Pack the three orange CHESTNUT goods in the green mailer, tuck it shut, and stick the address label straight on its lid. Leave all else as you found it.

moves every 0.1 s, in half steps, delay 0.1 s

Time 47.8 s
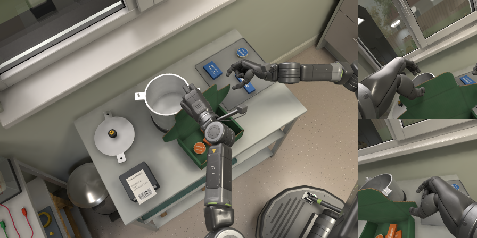C567 R523769402428565474467501594030t515516625i515577625m506544574r490540566l478539560e639768400 L488743373483583553554553434044t515483624i524424625m507424625r490460566l479461559e507717252

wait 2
R501496497
hold
Lt500498500i500502500m500502500
L501502496t500495500i500505500m500504500
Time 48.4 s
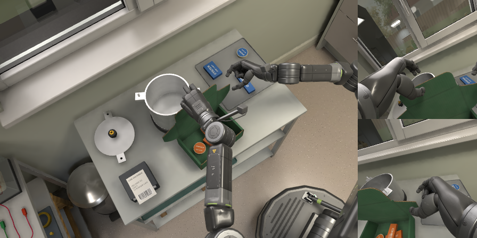C567 R523769402428565474467501594030t515516625i515577625m506544574r490540566l478539560e639768400 L489743373483583553554553434044t515483624i524424625m507424625r490460566l479461559e507717252

L501508497
L501516497i500504500m500504500
L502522499t500497500i500504500m500504500e497512503
L499526498t500497500i500504500m500504500e496514501
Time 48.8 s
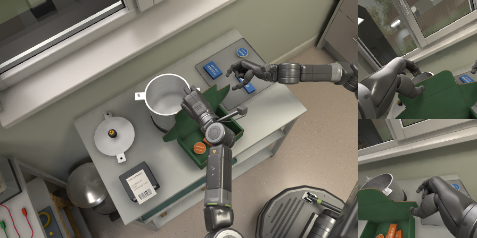C567 R523769402428565474467501594030t515516625i515577625m506544574r490540566l478539560e639768400 L489746373483583553554553434034t515478624i524429625m507429625r490460566l479461559e507718252

L501524497500502500500t500497500i500504500m500504500e496514501
L501516497t500497500i500504500m500504500e497512503
L501510497t500497500i500504500m500504500e498508501
L501506497t500497500i500504500m500504500e499504504
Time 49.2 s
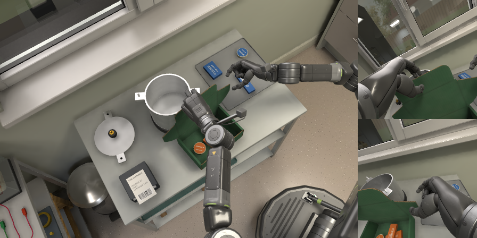C567 R523769402428565474467501594030t515516625i515577625m506544574r490540566l478539560e639768400 L489750373484583553553553434026t515475624i524434625m507434625r490460566l479461559e506720252

Lt500497500i500504500m500504500
L501496497t500496500i500504500m500504500
Li500504500m500504500
Lt499496500i500505500m500504500
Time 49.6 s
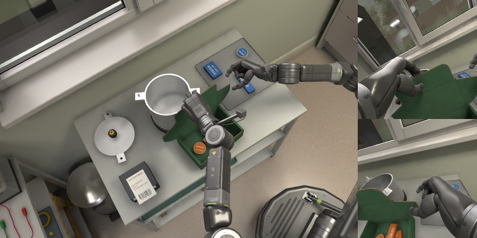C567 R523769402428564474467501594030t515516625i515577625m506544574r490540566l478539560e639768400 L489751373484583553553553434018t516471624i524439625m507438625r490460566l479461559e506720252

Lt499496500i500505500m500504500
L502498495503500501500t500496500i500505500m500504500
L504498492506500504500t500496500i500505500m500505500
L509500488510500509500t500496500i500505500m500505500
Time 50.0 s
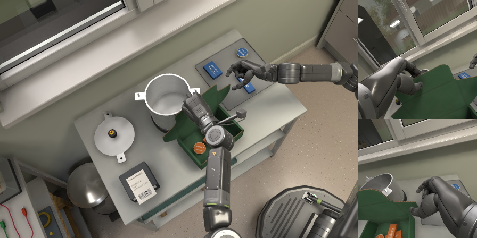C567 R523769402428565474467501594030t515516625i515577625m506544574r490540566l478539560e639768400 L489751373484583554553553434008t515467624i524444625m507443625r490460566l479461559e506721252

L513504483515500512500t500496500i500501500m500505500
L517506477521500516500t501492498i498505498m499503499
L520510474524500519500t502482493i497510495m499506496r500500497l500499498
L522512473527500522500t503474488i496516493m499511493l501500497
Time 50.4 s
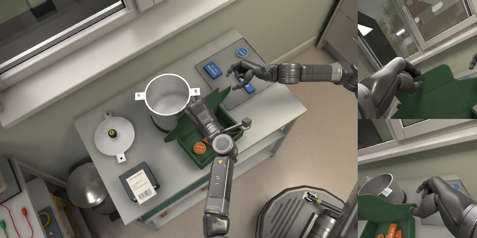C567 R523769402428564474467501594030t515516625i515577625m506544574r490540566l478539560e639768400 L491751371477576561549563440003t515464625i524445626m507448625r490460566l479461559e503728247

L522514473526500520500r500500497l501500497e491570474
L522516473524500519500i496516493m498512493r500500497l501500497
L522518473522500520500r500500497
L519524476519500519500r500500497l500500498
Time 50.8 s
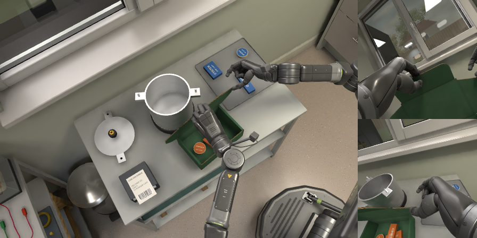C567 R523769401428565474467501594030t515516625i515577625m506544574r490540566l478539560e639768400 L495753365466558574537581454000t516461623i525446625m507448624r490460562l479461555e501741242

L516528479518500515500t502477490r500500497l500500498
L513534483515500512500
L512540485510500509500r500499498l500499498
L507546491506500506500
